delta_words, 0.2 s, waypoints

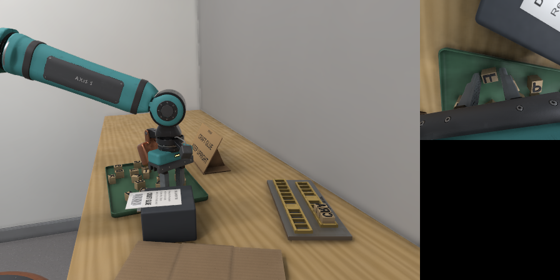R -103 343 726, 0 100 0, -70 0 -71, 35. Base. Camera 1191, 0 27 96, 100 2 0

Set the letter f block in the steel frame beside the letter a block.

R right 0 tipaway 0 close 35 B500500500
